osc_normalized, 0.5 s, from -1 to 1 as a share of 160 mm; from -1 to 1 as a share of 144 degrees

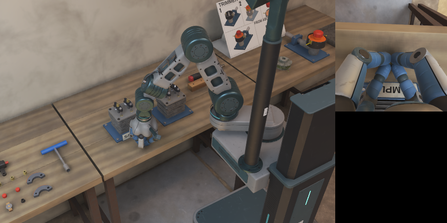R 304 424 839, 14 1 -99, 61 79 10, 7, tips 0 -13 157, 12 0 157, 0 14 158, -14 0 158. Base. Camera -764 876 2018, 66 -35 -66, -49 -87 -2

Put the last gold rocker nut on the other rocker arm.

[0.008, -0.003, 0.107, -0.002, 0.036, -0.001, 0.62, 0.000, -0.076, 0.001, 0.087, 0.000, -0.001, 0.000, 0.073, -0.006, -0.069, 0.000, -0.006, 0.000, 0.000, 0.000]
